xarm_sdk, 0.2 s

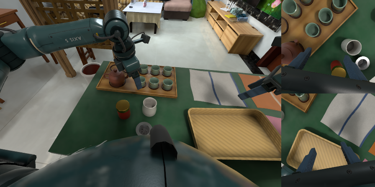R 409 -314 170, 24 24 -94, 70 -71 0, 65. L 450 85 139, 14 -16 -98, -85 -53 -3, 86. Base. Head 8 50. Camera 106 11 459, 64 9 -76, 14 -99 0
right.set_servo_cartesian([409.2, -314.3, 169.9, -180.0, -19.8, 44.5])
right.set_gripper_position(501)
left.set_servo_cartesian([449.5, 84.8, 139.0, -178.2, -12.2, -58.3])
left.set_gripper_position(662)
base.move(0.0, 0.0, 0.0)
head.move(8.0, 49.9)

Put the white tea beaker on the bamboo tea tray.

right.set_servo_cartesian([409.0, -314.5, 169.5, -180.0, -19.8, 44.5])
left.set_servo_cartesian([424.1, 54.4, 137.8, -178.8, -15.4, -51.1])
base.move(-0.1, 0.0, 0.0)
head.move(8.0, 49.7)
